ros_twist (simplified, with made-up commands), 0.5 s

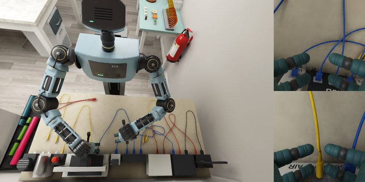R 498 -105 26, -6 1 -100, -3 100 1, 14, tips 19 -15 109, 19 15 109, -19 16 109, -19 -15 109. L 437 119 101, -1 0 -100, -22 98 0, 26, tips 19 21 109, 19 -21 109, -19 -21 109, -19 22 109. Base. Camera 542 83 984, -46 11 -88, 0 99 13

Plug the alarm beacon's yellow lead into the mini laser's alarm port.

right_twist: {linear: {x: -0.033, y: 0.001, z: -0.011}, angular: {x: -0.01, y: -0.08, z: -0.06}}
right_gripper: {position: 0.013}
right_thumb: {thumb_x: 0.000, thumb_y: 0.000, thumb_z: 0.000}
right_index: {index_x: 0.000, index_y: 0.000, index_z: 0.000}
right_middle: {middle_x: 0.000, middle_y: -0.002, middle_z: 0.000}
right_ring: {ring_x: 0.000, ring_y: 0.004, ring_z: 0.000}
left_twist: {linear: {x: 0.000, y: 0.000, z: 0.000}, angular: {x: 0.00, y: 0.00, z: 0.00}}
left_gripper: {position: 0.026}
left_thumb: {thumb_x: 0.000, thumb_y: 0.000, thumb_z: 0.000}
left_index: {index_x: 0.000, index_y: 0.000, index_z: 0.000}
left_middle: {middle_x: 0.000, middle_y: 0.000, middle_z: 0.000}
left_ring: {ring_x: 0.000, ring_y: 0.000, ring_z: 0.000}
cmd_vel: {linear: {x: 0.000, y: 0.000}, angular: {z: 0.000}}
